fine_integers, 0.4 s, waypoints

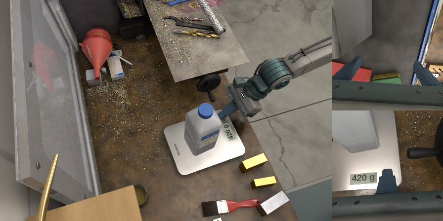R 466 -443 34, 62 2 -78, 4 -100 1, 0. L 724 240 260, 0 0 -100, 0 -100 0, 110. Camera 735 -107 807, -12 -46 -88, -96 29 -3
46572,-44333,3375,-29577,-572,-10361,0,72356,23988,26029,-31404,0,23,11000

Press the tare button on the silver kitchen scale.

44332,-43933,7665,-29587,-537,-10219,50,72488,23927,25989,-31406,-2,17,11000
